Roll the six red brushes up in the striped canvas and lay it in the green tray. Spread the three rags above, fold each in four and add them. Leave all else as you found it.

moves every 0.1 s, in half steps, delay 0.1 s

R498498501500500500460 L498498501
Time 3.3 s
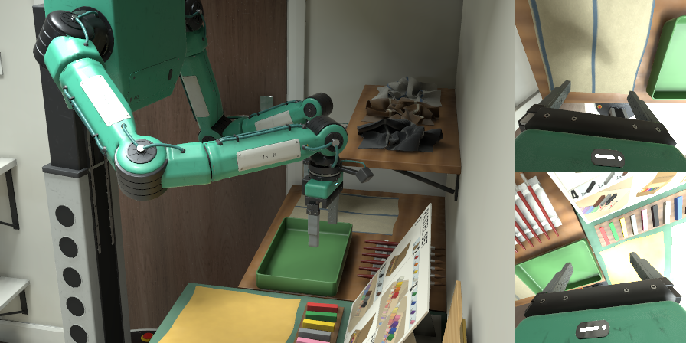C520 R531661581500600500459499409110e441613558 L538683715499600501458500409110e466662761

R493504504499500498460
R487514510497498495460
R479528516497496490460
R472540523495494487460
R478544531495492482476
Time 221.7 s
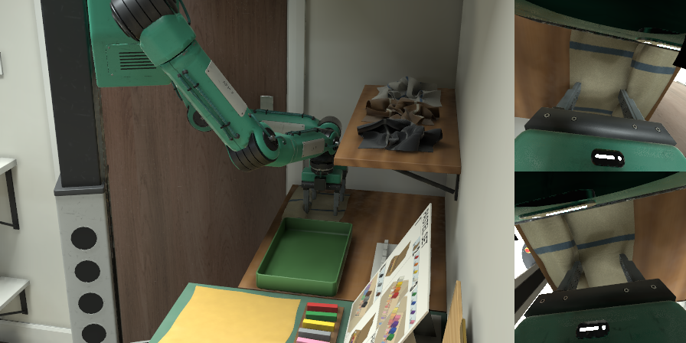C520 R541705707500600500597500477064e493628631 L548706733500600500403500524065e457639748

R500498500500500500492 L499500498500500500492
hold
R499496498500500500492 L499498498500500500492
hold
R499498498502500499491 L497496499500500500491
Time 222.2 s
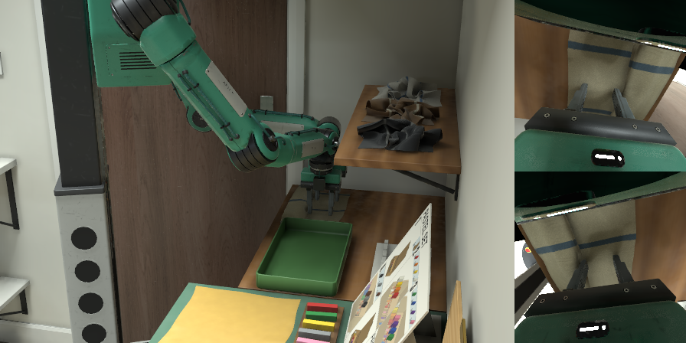C520 R541705707500600499597500476048e493628631 L548707733500600500403500524049e457639748

R499500498501500502500 L497498499
R499504498502500508500 L500502500501500506500
R498504501502500512500 L500506500504500511500
L500502500503500510500
L497500499
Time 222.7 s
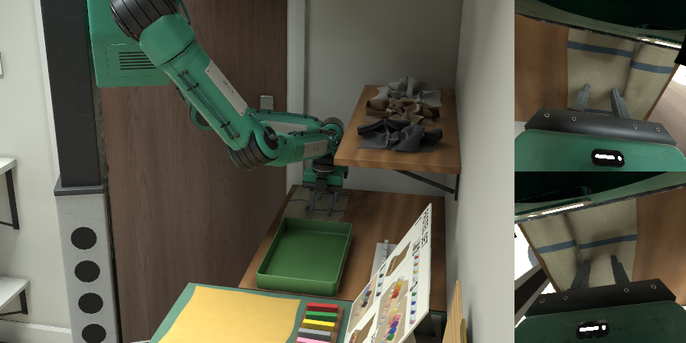C520 R541706707494600501597506476039e494627632 L548707733494600502403494524040e461638747

hold
hold
R501502497500500500514 L502500499500500500514
R505502497 L505500497499500498500
R509500495 L510502497
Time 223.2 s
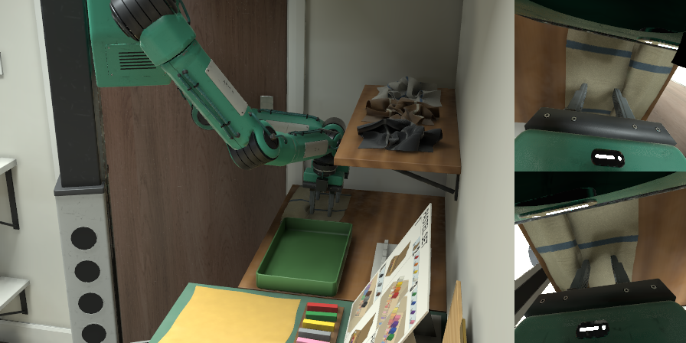C520 R542706707495600501597505476053e494627632 L549707733494600501403494524054e462637747

R509502495502500499500 L510500497
hold
R501502497
hold
hold
R505502497499502498515 L505500497501500497514
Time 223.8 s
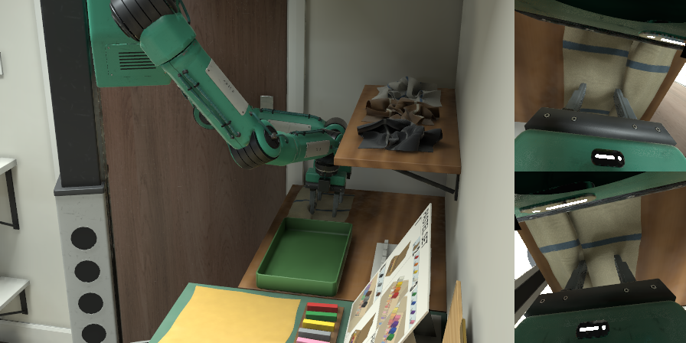C520 R543706707495600502597505477053e494627632 L550707733495600501403495524054e463637746

R510502494 L511500496
R509500495
hold
L499500498
hold
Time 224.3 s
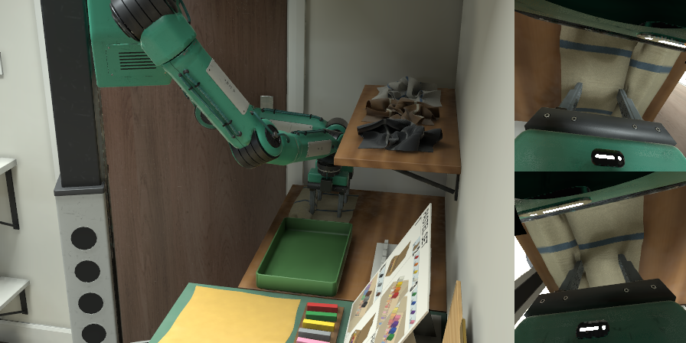C520 R545706706496600501597504476067e495626632 L552707732496600501403496524067e464636746

hold
hold
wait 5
R502502499 L502500499
R507500496 L505500497
R513500495 L511500496
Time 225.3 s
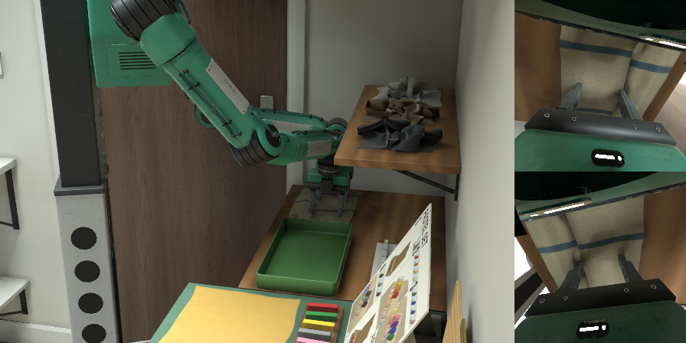C520 R546706706496600501597504476068e495626633 L553707732496600501403496524068e465636746

R515500494 L515500494
R518500495 L517500493
R518500495 L518498495
R518500495 L518498495
R517500493 L518498495
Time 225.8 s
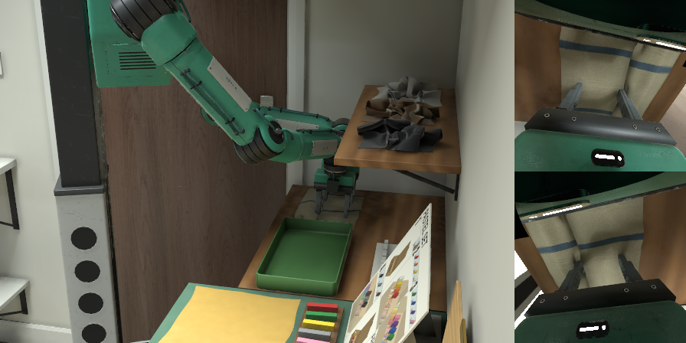C520 R550706705496600501597504476068e497624634 L557707731496600501403496524068e470633744

R517500493501500502500 L518498495501500502500
R517500493 L516498496
R513500495 L513498495
R509500495 L509500495
hold
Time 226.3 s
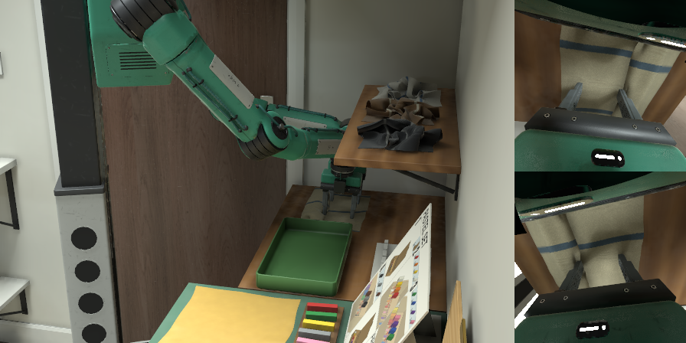C520 R555706704495600501597505476068e499622635 L562707730495600502403495524067e475630743

hold
hold
hold
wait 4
R493500500499500498513 L494500501500500500513
R488502502 L488500502499500498500
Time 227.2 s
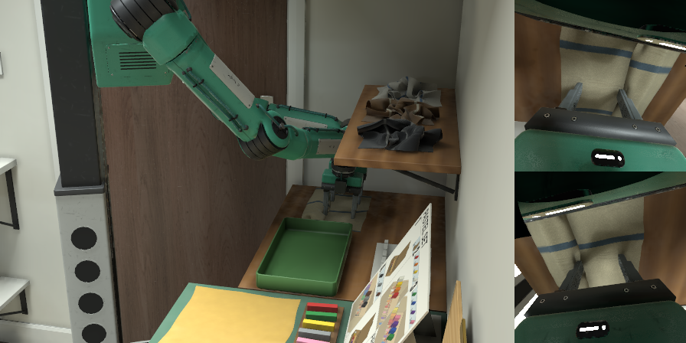C520 R554706704496600501597504476075e499622635 L561707730496600501403495524077e474631743

L488500502
hold
R495502499
hold
hold
hold
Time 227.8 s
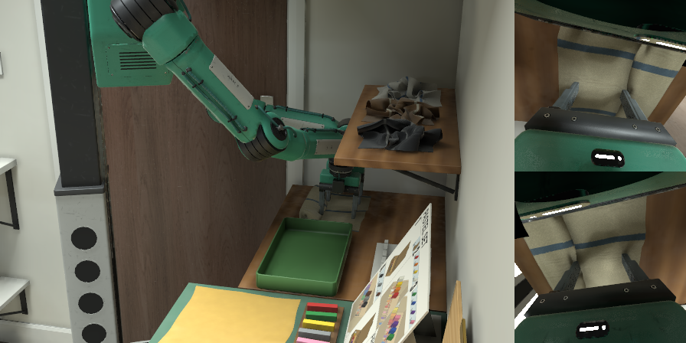C520 R553706704497600501597503476081e498623635 L560707730496600501403496524081e472632744

hold
R491500500500500500513 L491500500500500500514
R485502502 L488500502
L488500502
L494500501500500500500
hold
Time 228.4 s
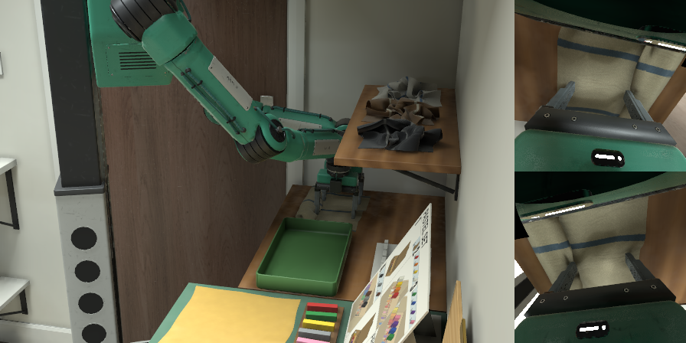C520 R552706705497600501597503476094e498624634 L559707731497600501403497524095e470633744

hold
hold
hold
R490500499500500500513 L492500502500500500513
R485500502 L486500503
R487500501
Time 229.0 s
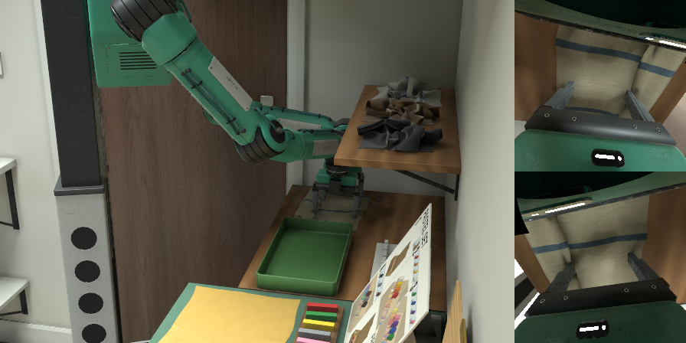C520 R551706705498600501597502476106e497624633 L558707731497600501403497524107e469634745

hold
L497500499
hold
hold
hold
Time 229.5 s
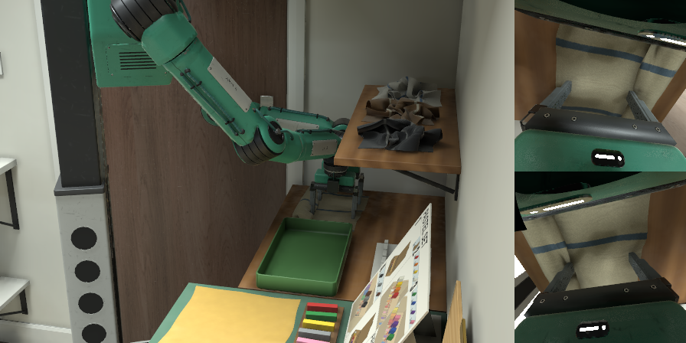C520 R550706705498600501597502476106e497625633 L557707731497600501403497524107e469634745

hold
hold
hold
hold
hold
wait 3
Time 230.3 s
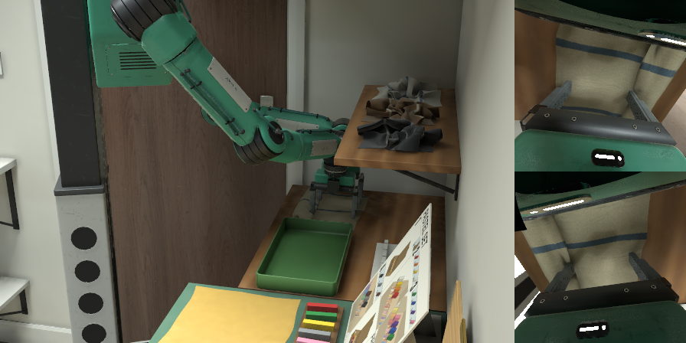C520 R550706705498600501597502476106e497625633 L557707731497600501403497524107e469634745

hold
hold
hold
hold
hold
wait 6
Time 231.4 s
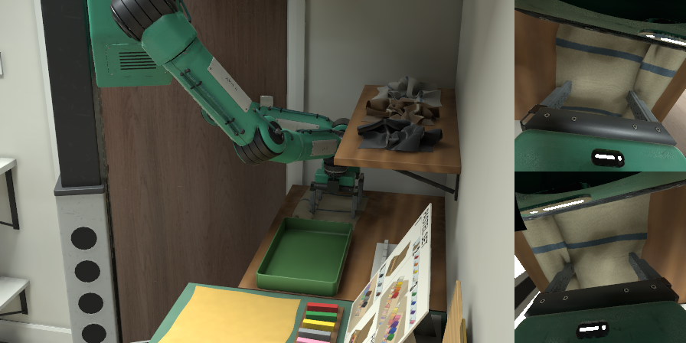C520 R550706705498600501597502476106e497625633 L557707731497600501403497524107e469634745

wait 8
L497498499
R497496499 L497494499499500498500
R499490498499500498500 L500488500
R502486499498500497500 L502482499500500496500
R500484500500498496500 L501482497
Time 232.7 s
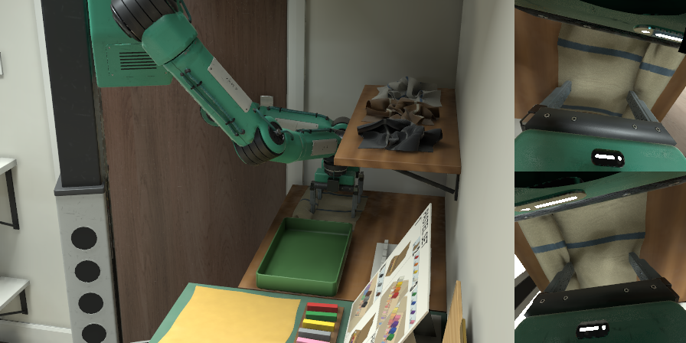C520 R550705705499600500597501476107e497625633 L557706731499600500403499524107e468635745

L499488498
R499494498499500498500
L499496498499500498500
L499498498
hold
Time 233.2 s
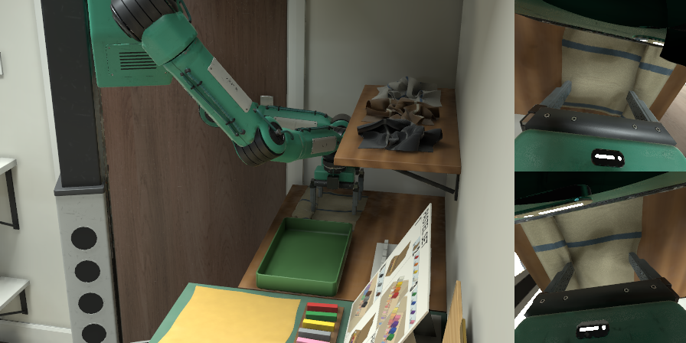C520 R551703705500600500597500476107e497625632 L558704731500600500403500524107e467635746

R499498498500500500492 L500498500500500500492
R505498497 L505498497
R511498496500500500492 L513496495500500500492
R520498495500500500492 L525496491
R527498491 L532498491500500500492
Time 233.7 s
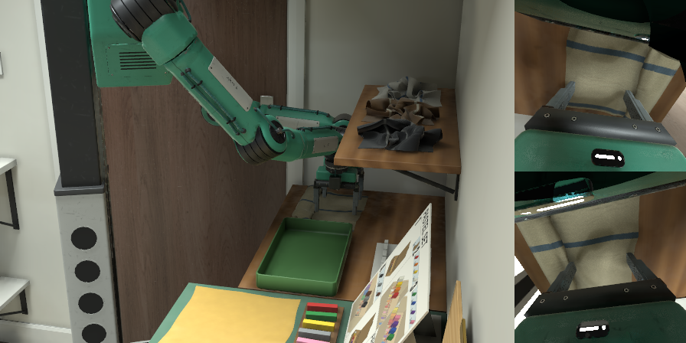C520 R553703704500600499597500476091e498624633 L561704730500600500403500524094e470633745

R532496491502500499492 L534496492
R529498490 L533498490502500499492
R529498490500500500492 L532500488
R527502491 L532502488500500500492
R521506493500500500492 L526504492
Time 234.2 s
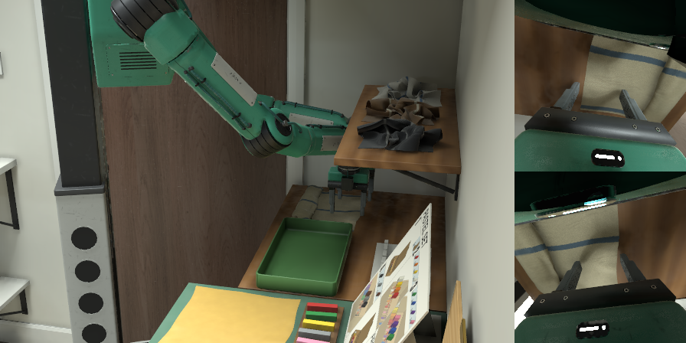C520 R562704702500600500597500476075e502620636 L570705728500600500403500524070e481626741

R516506496 L518504495500500500492
R507502496500500500492 L506502499
L500498500499500498492
R496498498499500498492
L496498500500500500492
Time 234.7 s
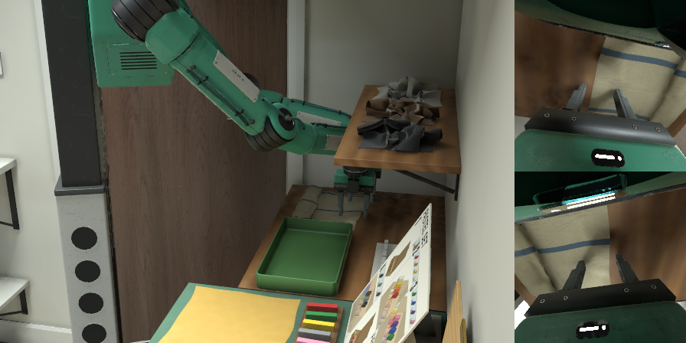C520 R564705701500600500597500476051e503618638 L573706727500600500403500524054e484623740

R497498499500500500492
L497498499502500499492
R497498499500500500492
L497498499500500500492
R497498499502500499493
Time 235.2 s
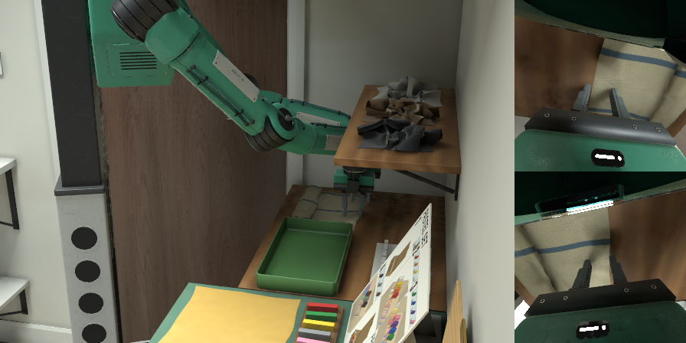C520 R564705701500600500597500476035e503618638 L573706727500600500403500524030e484623740

hold
R499498498500500500500
R497496499
R497496499
L497496499500500500497
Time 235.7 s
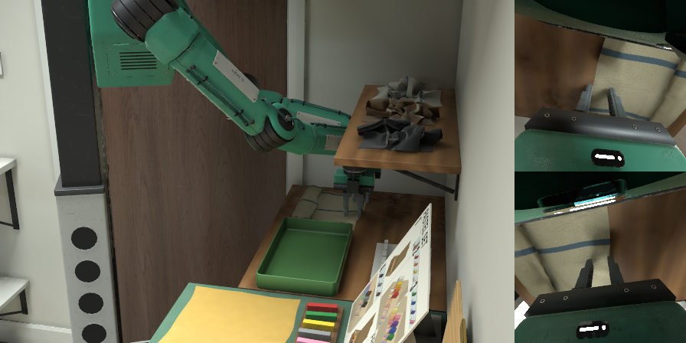C520 R564705701500600500597500476028e503618638 L573706727500600500403500524030e484623740

hold
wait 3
R497498499 L496500500
hold
R496500500 L494500501
R493502500 L492500502
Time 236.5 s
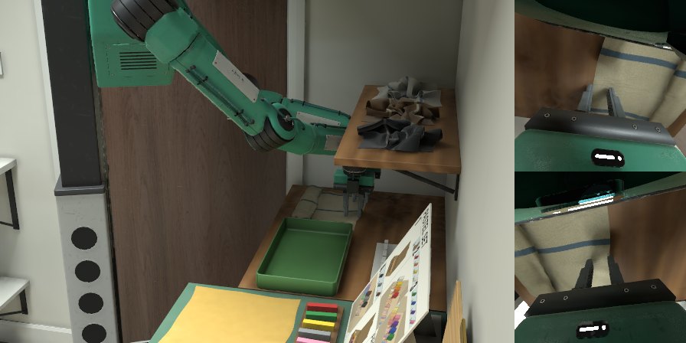C520 R564705701500600500597500476028e503619638 L573706727500600500403500524027e484623740

L491502500
R496500500 L493504500
R497502499 L496504500
R497504499 L496504500
L498502501
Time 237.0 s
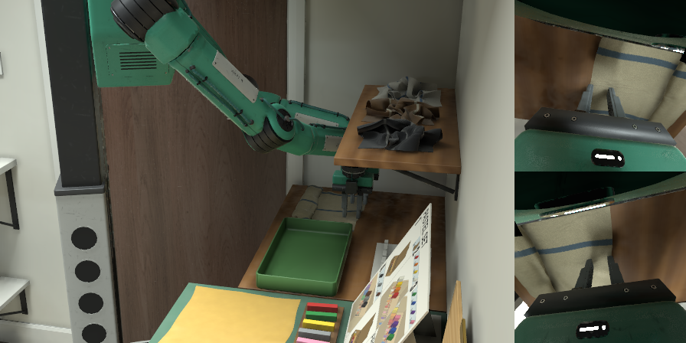C520 R563706702500600500597500476028e502619639 L571708728500600500403500524027e483624741

R497502499
L497502499
hold
hold
R497502499500500500492 L497502499500500500492
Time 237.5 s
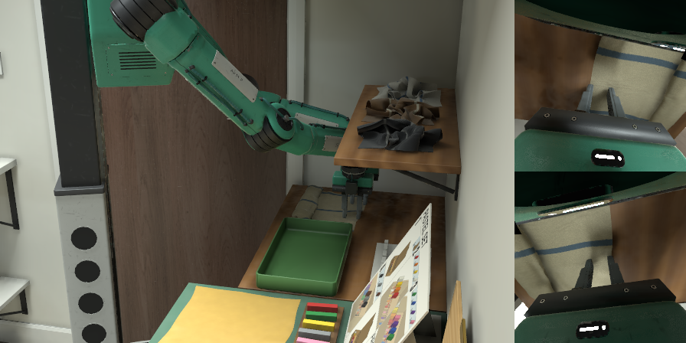C520 R563706702500600500597500476028e502619639 L571708728500600500403500524027e484624740

hold
R497502499500500500492 L497502499500500500492
hold
R496502498500500500494 L497502499500500500495
hold
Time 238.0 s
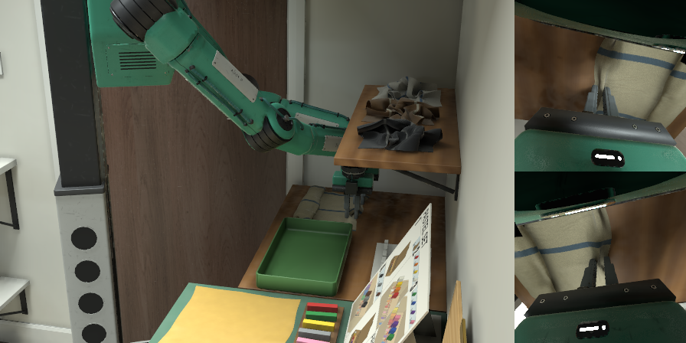C520 R563706702500600500597499476008e502619639 L571708728500600500403500524007e484624740

R496502498501500502497 L497502499500500500497
hold
R499502498500500500497 L496504500
hold
L496504500500500500497
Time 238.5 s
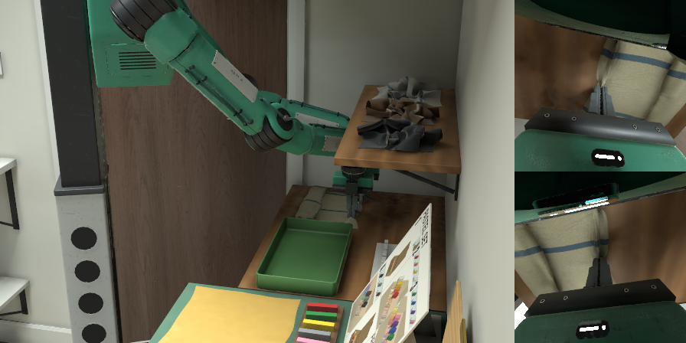C520 R563706702500600500597500476002e502619639 L572707727500600500403500524003e484624740

hold
hold
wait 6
R496494498499500494500 L494498501499500494500
R495486499497500486500 L492488502498500488500
R493474500494500481500e496510468 L489476501494500481500
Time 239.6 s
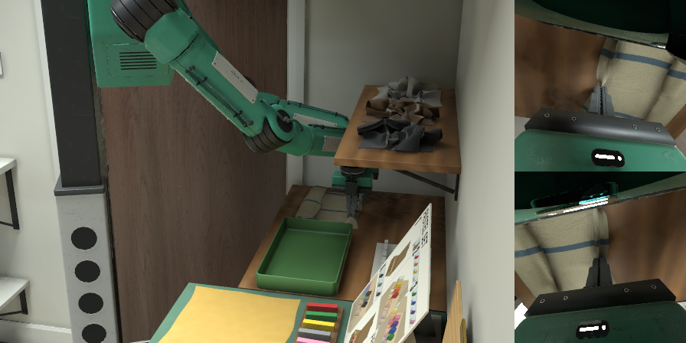C520 R563706702505600499597495476002e501620636 L571707728504600499403504524002e480627742

R488464500492500474500 L489464501492498474500e434542513
R482464501493500476500 L484460504494498473500
R479466503495500480500 L480462505494500478500
R481466504496500481500 L478464506496500481500
R481468504495500482500 L476466507496500481500
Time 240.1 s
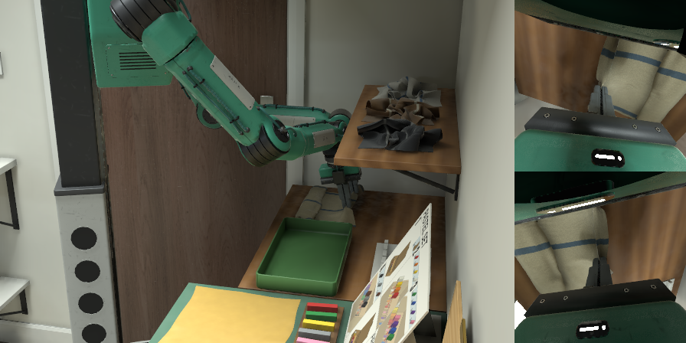C520 R559697703525597494594475477002e499624627 L567697729525597494406525523002e462637746

R477470504495500482500 L475466505496500481500
R477470504496500484500 L476468507496500484500
R475472505497500486500 L473472506495500487500
R471474505497500490500 L469474506497500490500
R467478507499500494500 L466478508499500494500
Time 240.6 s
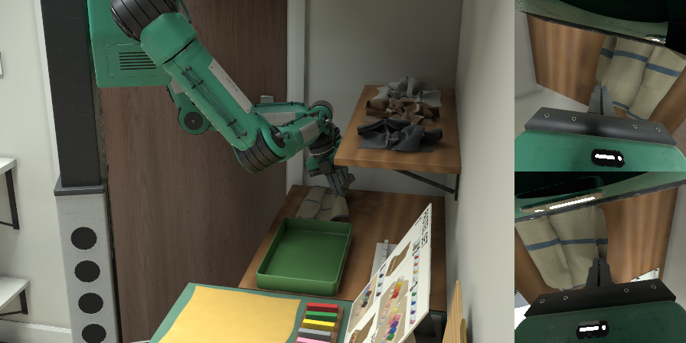C520 R553689704537592491590462478002e497626624 L561689730537592491410538522002e448642750

R467480507499500494500 L466478508499500494500
R466482508 L464482509499500494500
R463484507498500497500 L462484510500500496500e462508506
R463488507 L461488508
R463492507499500498500 L459492509
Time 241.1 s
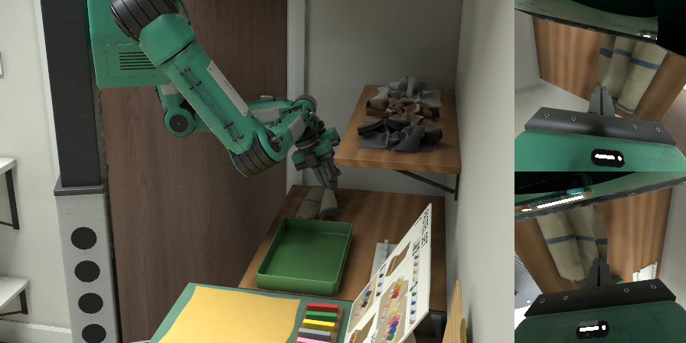C520 R544685706541591490588458479002e494628623 L551685732541591490412542522002e438644752

R463496507 L459496509
R461500508 L459500509
R461506508499500503500 L459506509501500502500
R461512508500500504500 L461512508502500503500
R463516507501500506500 L461516508501500506500
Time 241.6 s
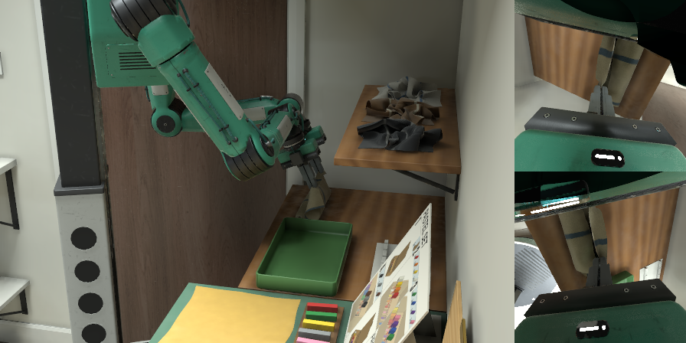C520 R534686709540591490589459479002e490631624 L541686735540591490411541522002e428645755

R465516506 L463516507e475500500
R471514505502502503500 L469516506500500504500
R479510503502502503500 L477510504
R488504500 L488504502501500502500
hold
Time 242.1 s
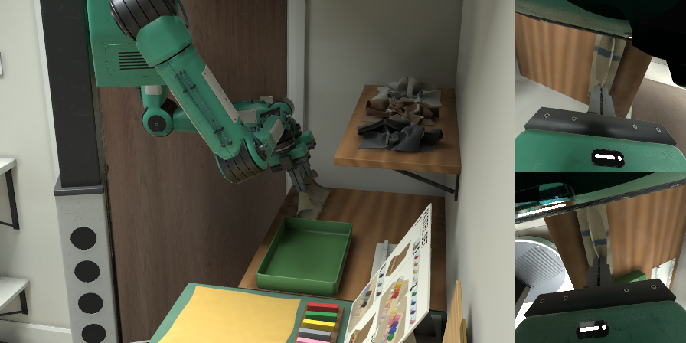C520 R528689710536593491590462477002e486633625 L534690737536593491410538522002e423645756

hold
hold
hold
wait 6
R495504499499500503500 L494504501501500502500
R491510500501500506500 L489510501503500505500
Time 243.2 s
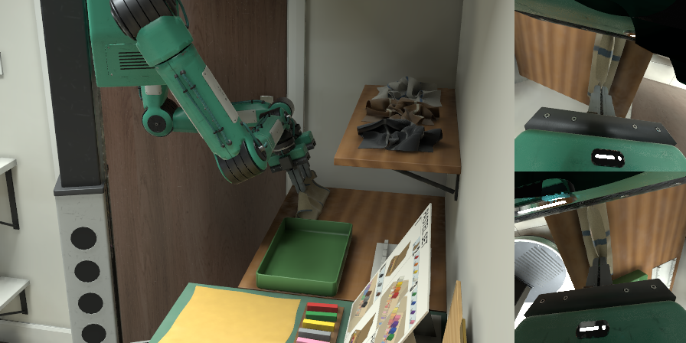C520 R528690710536593491590463478002e486633625 L534690737536593491410537522002e423645756

R485516502502500508500e501500502 L486518503503500510500
R480520502504500511500 L483522503504500511500
R480522502502500512500 L481524504502500512500
R483524503503500514500 L483524503502500512500
R485526502503500514500 L485526502503500514500
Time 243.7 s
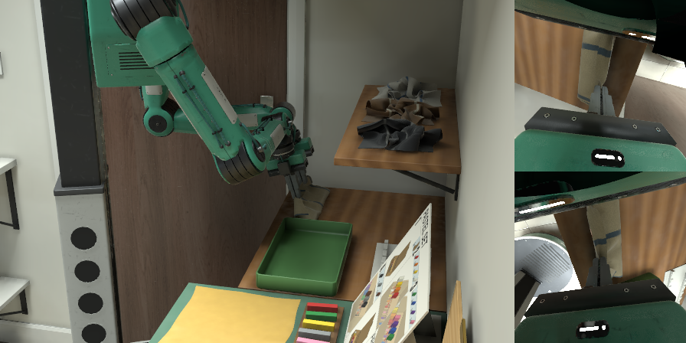C520 R524695711526596493594473477002e485633626 L530696738526596493407527523002e424645756

R487528501502500512500 L489528501505500513500
R491528500504500511500 L493528500505500513500
R493528500504500511500 L496526500504500511500
R495522499503500510500 L497522499503500510500
R495516499502500508500 L497516499502500508500
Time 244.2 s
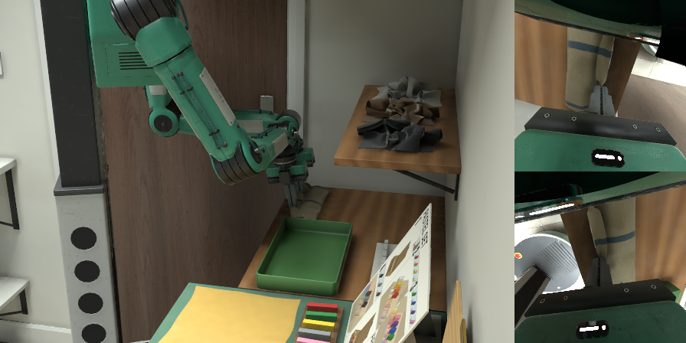C520 R522703712516599496596484476002e483634627 L529704738515599497404516524002e429645755

L497508499
hold
hold
hold
R497500499500500500512 L499498498500500500512
hold
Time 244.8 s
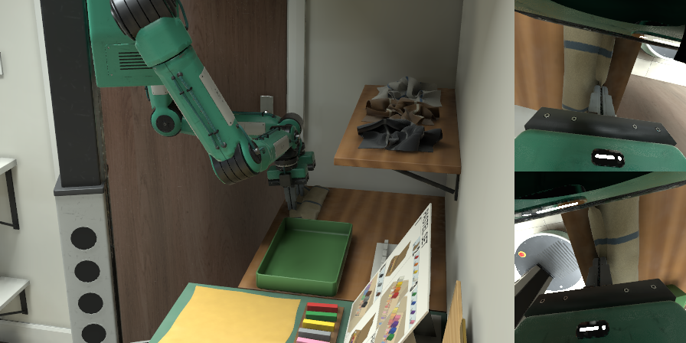C520 R522704712514599497596486476003e483634627 L528705738514599497404514524003e430645755

hold
hold
hold
R499498498
hold
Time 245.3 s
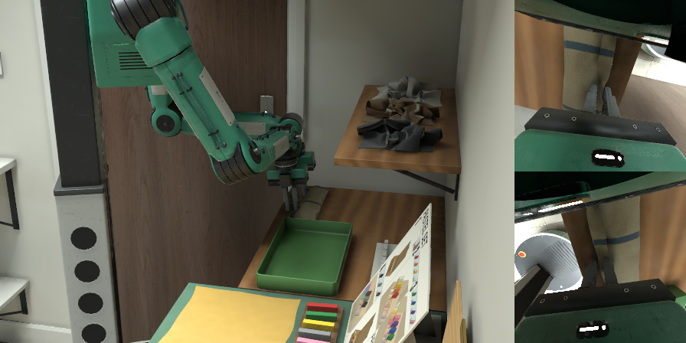C520 R521704712514599497596486476014e483634627 L528705738513599497404514524014e430645755

hold
hold
R493498500501500502500 L494498501
R487500501 L488500502501500502500e497500495
R481502504500500504500 L481502504500500504500
